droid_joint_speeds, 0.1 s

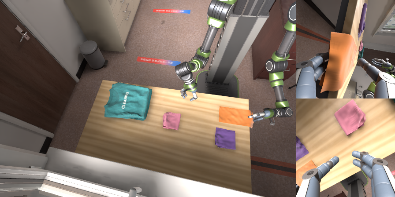R joints 25 14 120 48 -109 118, 526 -333 953, 21 0 -98, -50 -86 -10, 32, tips 0 -25 145, 12 24 146, -12 24 146. L joints 18 8 62 109 -95 71, 541 126 783, 31 -88 -34, 12 -32 94, 62, tips 0 40 146, 12 -39 147, -12 -39 147. Torso joints 568. Base. Camera 1071 -378 2022, -41 -19 -89, -20 97 -11

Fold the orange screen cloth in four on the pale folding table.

[0.00, 0.00, 0.00, 0.00, 0.00, 0.00, 0.74, 0.000, 0.000, 0.000, 0.000, 0.000, 0.000, 0.000, 0.000, 0.000, 0.05, -0.03, 0.12, -0.01, -0.01, 0.10, 0.51, 0.000, 0.000, 0.000, 0.000, 0.000, 0.000, 0.000, 0.000, 0.000, 0.000, 0.000, 0.000, 0.00]
